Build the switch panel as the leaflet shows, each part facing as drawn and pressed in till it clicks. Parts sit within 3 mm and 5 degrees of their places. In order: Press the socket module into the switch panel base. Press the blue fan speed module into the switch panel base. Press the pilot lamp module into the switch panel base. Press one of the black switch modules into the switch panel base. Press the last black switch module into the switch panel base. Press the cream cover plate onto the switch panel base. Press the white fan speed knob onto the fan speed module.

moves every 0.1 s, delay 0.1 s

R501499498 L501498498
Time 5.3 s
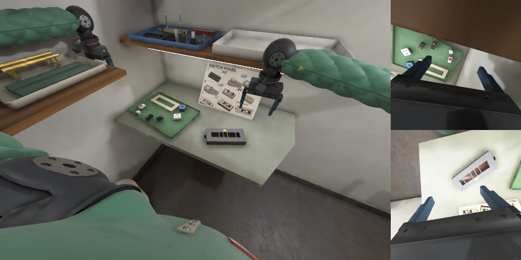C548 R564590364500600500409500541110e667552292 L384578421500600500408500540110e325521308

R498501494500499500500
R494504486500497500500
R489508476499495500500
R485511466499493500500
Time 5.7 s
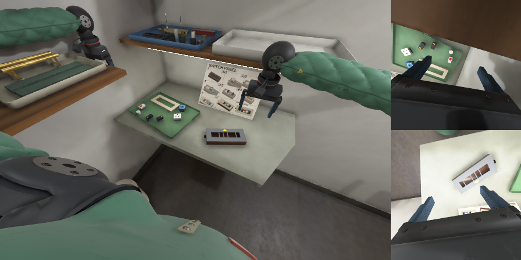C548 R563592360500600500407500538110e667553291 L385578421500600499408501540110e325521308

R482513461499491500500
R481514460499490501500 L500498498
R484513466500491501500
R488510473500493500500
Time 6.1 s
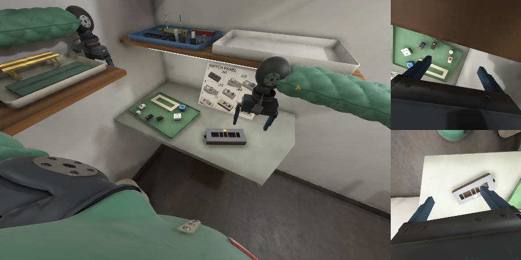C548 R555598345500600498403500526110e668557291 L384578421500600500408500540110e325521308

R493505483
R497501492
hold
hold
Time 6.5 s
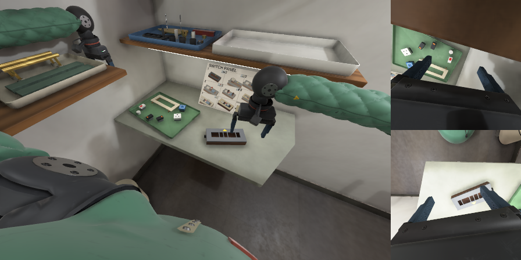C548 R552600340500600498402501521110e667559291 L385578421500600499408500540110e325521308

hold
hold
hold
R501497498
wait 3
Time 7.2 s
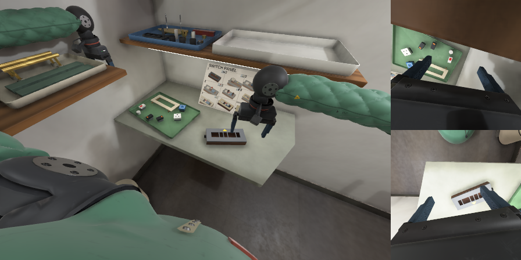C548 R552600339500600498402501521110e667559291 L384578421500600500408500540110e325521308

B500499500
B501495500
B503486500
B505476501
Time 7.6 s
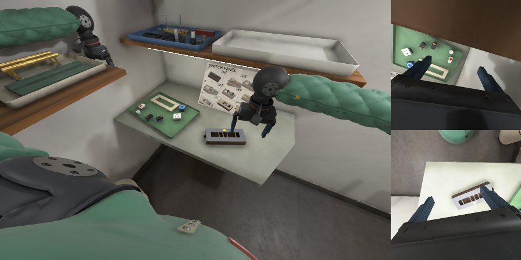C548 R553600339501600498402501521110e668559291 L385578421501600499408501540110e325521308

R504499497500499501500 B507467501
B509459501
B510450501
B511444501
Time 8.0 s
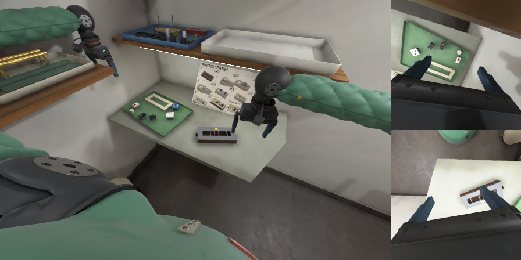C548 R554600339500600498402500520110e667559290 L386578420500600500408500540110e323521309

B513438501
R500499499 B514435502
B514432501
B514432501
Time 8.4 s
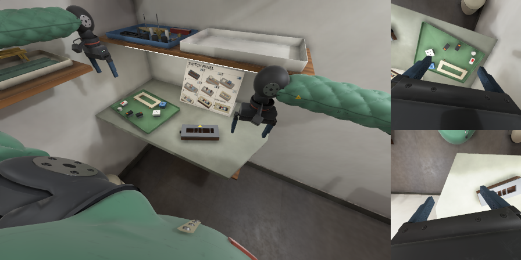C548 R553600339500600498402500520110e665559291 L385578421500600499408500540110e322521310

B514431501
B514432502
B513435501
B512441501
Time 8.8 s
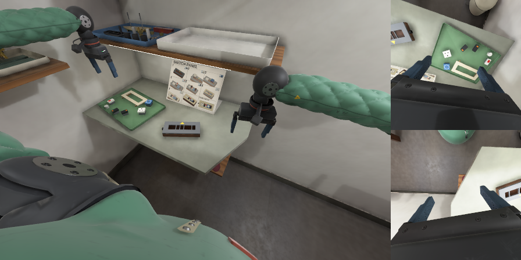C548 R552600339500600498402500520110e664559291 L384578421500600500408500540110e321521309

B511446501
B510454501
B508461501
B506470501
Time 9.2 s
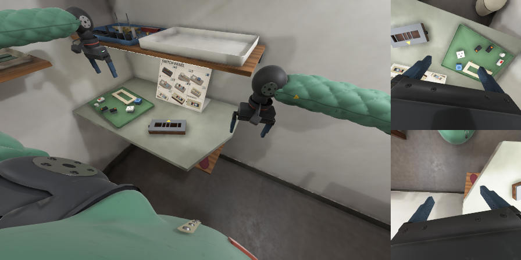C548 R552600340500600498402500520110e664559292 L384578421500600500408500540110e322521309

B504479500
B502489500
hold
hold
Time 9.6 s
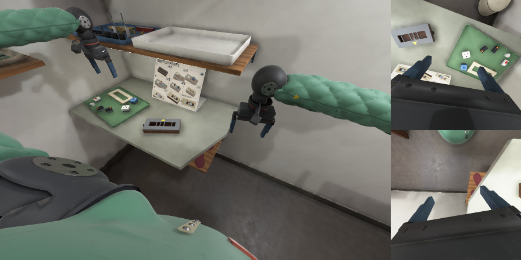C548 R551600340500600498402500520110e666559292 L383578421500600500408500540110e323521309

hold
hold
hold
hold
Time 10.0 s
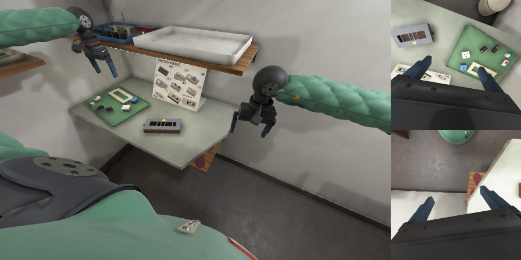C548 R553600339500600498402500520110e668559290 L385578421500600499408501540110e325521308

hold
hold
hold
R500500499 L500500498
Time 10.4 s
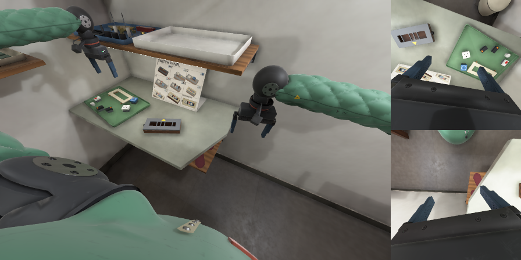C548 R552600339500600498402500520110e667559291 L384578421500600500408500540110e325521309

R501504498e499507502 L501503498e501515508
R502509498e499512502 L501508498e501521508
R501514498e498517502 L501513498e501526508
R500517499e498520503 L500517498e501528507
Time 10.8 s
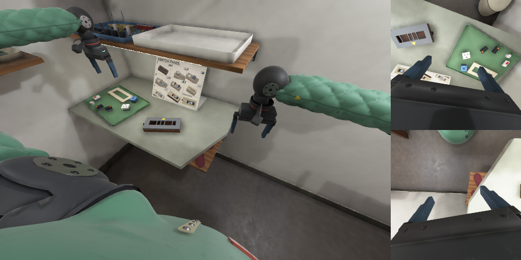C548 R553600339500600498402500520110e668558290 L385578421500600500408500540110e325520309

R500522499e498524503 L500521498e501531507
R500526499e498528502 L500525498e501533507
R501526499e498528502 L501526498e501534508
R501522499e498525502 L501522498e501533508
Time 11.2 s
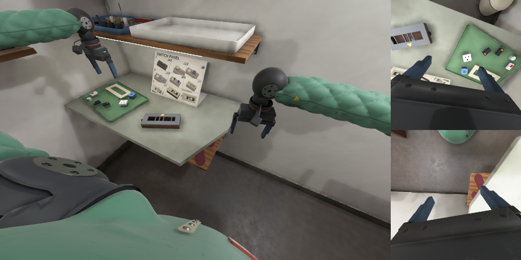C548 R552601339500600498402500520110e668558291 L384579421500600499408500540110e325520309

R501521498e498524502 L501521498e501532507
R500521498e498524503 L500520498e501532507
R500522498e498525503 L500521498e501533507
R500521499e498525503 L500520498e501533507
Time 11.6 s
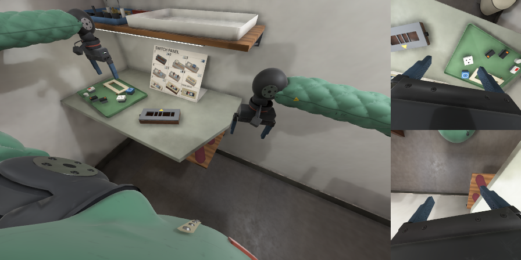C548 R553602339500600498402500520110e668558290 L385579421500600500408500540110e325520309

R500521499e498525503 L500521498e500533507
R500519499e498522502 L501519499e501531507
R501520499e498523502 L501519499e501531507
R501523499e498525502 L500521498e501532507
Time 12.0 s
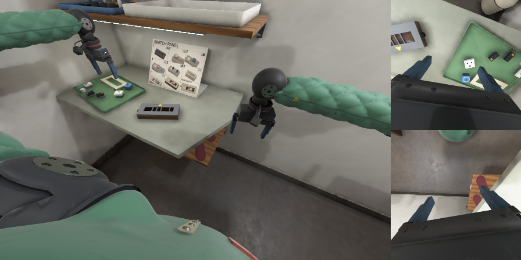C548 R552601340500600498402500520110e668559291 L385580421500600500408500540110e325520309

R501522499e498525502 L500521498e500532507
R500518498e498521502 L500517498e501529507
R500518498e498521502 L500517498e501529507
R500519498e498522502 L500518498e501529507
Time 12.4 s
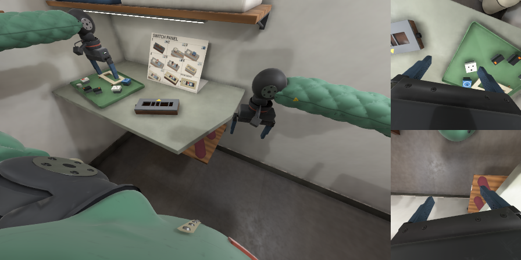C548 R553602339500600498402500520110e668559291 L384579421500600500408500540110e325520309

R500517499e498520502 L501517499e501528507
R501517499e498520503 L501516499e501528507
R501520499e498523502 L500519498e501530506
R500520499e498524502 L500520498e501531506
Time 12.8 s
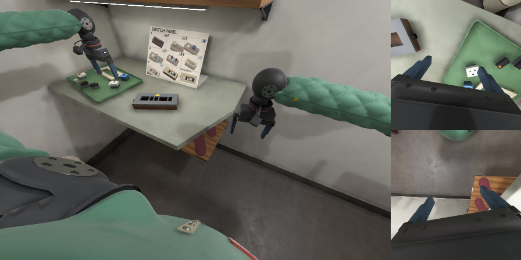C548 R553602340500600498402500520110e668559291 L385579421500600500408500540110e325520309

R500519499e498523503 L500518498e501532507
R500515499e498520503 L500514499e501531507
R501509499e498514502 L501508499e501523507
R501504499 L501503498e500515506
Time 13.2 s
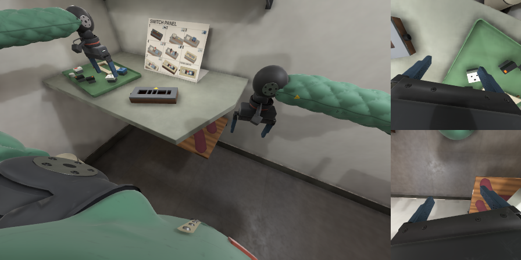C548 R552600340500600498402500520110e667558291 L384577421500600500408500540110e325520309

hold
hold
hold
R500499499 L500499499
L500499499500500500460
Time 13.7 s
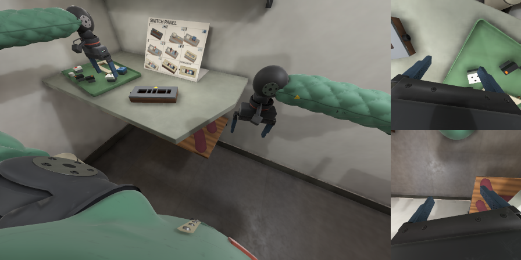C548 R553600340500600498402500520110e668559291 L385578421500600500408500540110e325522309

L497498503500507500460
L493497511500517500460
L489497519500527500473
L487498524500534500500
